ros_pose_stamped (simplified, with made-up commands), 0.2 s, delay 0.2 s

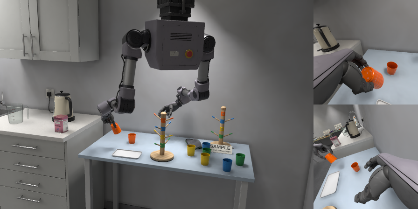R 450 -162 1016, -42 61 -67, 88 45 -14, 80, tips 15 -1 124, 25 94 125, 5 94 126, -11 40 66, -27 38 59. L 420 238 987, 11 -44 -89, -99 -6 -9, 42, tips 15 -17 124, 23 -75 125, 5 -74 125, -12 -42 56, -28 -40 51. Base. Camera -1433 685 1568, 90 -37 -22, -38 -93 3
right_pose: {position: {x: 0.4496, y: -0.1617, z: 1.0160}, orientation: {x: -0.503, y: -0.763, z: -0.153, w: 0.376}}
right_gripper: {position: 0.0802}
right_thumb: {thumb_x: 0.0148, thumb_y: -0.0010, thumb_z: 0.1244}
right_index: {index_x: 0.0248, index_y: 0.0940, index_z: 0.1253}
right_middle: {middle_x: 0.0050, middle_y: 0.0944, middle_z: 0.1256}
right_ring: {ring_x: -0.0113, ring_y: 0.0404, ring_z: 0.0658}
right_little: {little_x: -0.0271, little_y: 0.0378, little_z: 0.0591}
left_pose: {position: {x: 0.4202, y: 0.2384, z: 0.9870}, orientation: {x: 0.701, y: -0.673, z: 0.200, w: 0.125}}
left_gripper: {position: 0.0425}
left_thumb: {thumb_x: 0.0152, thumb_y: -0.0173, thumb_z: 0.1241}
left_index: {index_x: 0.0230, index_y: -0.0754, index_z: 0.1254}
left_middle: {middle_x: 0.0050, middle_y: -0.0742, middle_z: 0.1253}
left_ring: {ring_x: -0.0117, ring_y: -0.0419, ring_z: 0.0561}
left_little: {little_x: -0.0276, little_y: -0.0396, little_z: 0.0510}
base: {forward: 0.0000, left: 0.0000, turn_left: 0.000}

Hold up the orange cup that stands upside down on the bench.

right_pose: {position: {x: 0.4439, y: -0.1053, z: 1.0475}, orientation: {x: -0.498, y: -0.625, z: -0.230, w: 0.555}}
right_gripper: {position: 0.0803}
right_thumb: {thumb_x: 0.0148, thumb_y: -0.0011, thumb_z: 0.1244}
right_index: {index_x: 0.0244, index_y: 0.0942, index_z: 0.1253}
right_middle: {middle_x: 0.0050, middle_y: 0.0946, middle_z: 0.1256}
right_ring: {ring_x: -0.0115, ring_y: 0.0404, ring_z: 0.0659}
right_little: {little_x: -0.0271, little_y: 0.0377, little_z: 0.0591}
left_pose: {position: {x: 0.4100, y: 0.1610, z: 1.0418}, orientation: {x: 0.642, y: -0.652, z: 0.348, w: 0.207}}
left_gripper: {position: 0.0281}
left_thumb: {thumb_x: 0.0162, thumb_y: -0.0285, thumb_z: 0.1224}
left_index: {index_x: 0.0221, index_y: -0.0687, index_z: 0.1245}
left_middle: {middle_x: 0.0050, middle_y: -0.0687, middle_z: 0.1240}
left_ring: {ring_x: -0.0115, ring_y: -0.0411, ring_z: 0.0566}
left_little: {little_x: -0.0274, little_y: -0.0396, little_z: 0.0509}
